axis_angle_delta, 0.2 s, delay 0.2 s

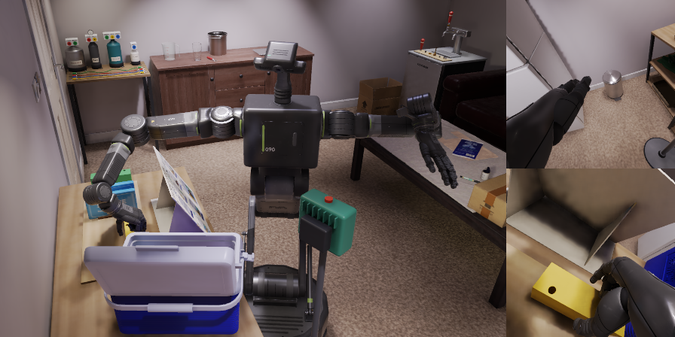R 288 -534 862, -5 -11 -99, -37 93 -9, 42, tips 15 8 124, 15 86 126, 6 44 74, -10 40 66, -21 39 60. L 339 423 1162, 16 -26 -95, -83 -56 1, 29, tips 55 -104 74, 26 -143 97, 4 -153 102, -17 -145 98, -40 -123 85. Base. Camera 1492 -26 1817, -87 -5 -49, -6 100 0

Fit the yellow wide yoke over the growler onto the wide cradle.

right position: 0.0 0.0 -1.0; rotation: -0.42 -0.90 -0.12 0.2; gripper: 4.2; thumb: 0.0 0.1 0.0; index: 0.0 0.1 0.0; middle: 0.0 0.0 0.0; ring: 0.0 0.0 0.0; little: -0.1 0.0 0.0
left position: 0.0 0.0 0.0; rotation: -0.82 0.56 0.07 0.1; gripper: 3.0; thumb: 0.0 0.0 0.0; index: 0.0 0.0 0.0; middle: 0.0 -0.1 -0.1; ring: 0.0 0.0 0.0; little: 0.0 0.0 0.1
base: 0.0 0.0 0.0
